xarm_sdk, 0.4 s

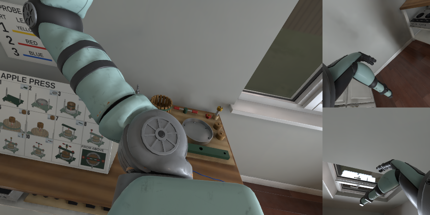R -29 -494 1429, -88 -15 -44, 0 -95 32, 81, tips 13 -10 103, 18 89 104, 3 90 105. L 392 400 1072, 0 -1 -100, -100 0 0, 81, tips 13 10 103, 18 -89 104, 3 -89 105. Base. Head -85 38. Camera 83 -82 1344, -3 -79 -62, -98 -9 16
right.set_servo_cartesian([-29.2, -494.2, 1429.4, 144.3, 56.9, -31.0])
right.set_gripper_position(850)
right.move_thumb(12.7, -10.5, 103.3)
right.move_index(17.8, 89.1, 104.2)
right.move_middle(3.4, 89.7, 105.2)
left.set_servo_cartesian([392.3, 399.9, 1072.3, 180.0, -0.3, -90.0])
left.set_gripper_position(850)
left.move_thumb(12.7, 10.3, 103.3)
left.move_index(17.8, -89.0, 104.3)
left.move_middle(3.5, -89.5, 105.3)
base.move(0.0, 0.0, 0.0)
head.move(-85.0, 38.0)

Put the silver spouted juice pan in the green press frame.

right.set_servo_cartesian([-23.9, -499.1, 1427.9, 144.3, 57.2, -31.0])
right.move_thumb(12.6, -10.3, 103.3)
right.move_index(17.8, 89.0, 104.3)
right.move_middle(3.4, 89.6, 105.3)
left.set_servo_cartesian([396.0, 396.4, 1072.4, 179.8, -0.1, -90.0])
base.move(0.2, -0.2, 0.0)
head.move(-84.9, 38.0)
